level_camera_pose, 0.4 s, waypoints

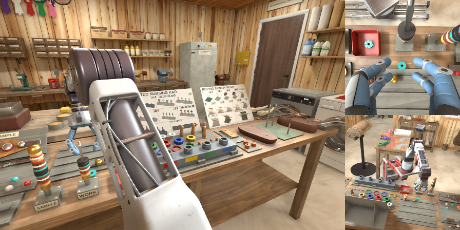R -337 338 570, 13 95 -28, -90 -1 -44, 45, tips 19 -30 146, 18 30 146, -18 30 147, -18 -30 147. Base. Camera 468, 0 33 95, 100 0 0
R416585393513595472410499456045t500500500i500500500m500500500r500500500 B500500500

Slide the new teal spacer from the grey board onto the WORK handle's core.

R417607392514595471410500457045m500499500r500501500
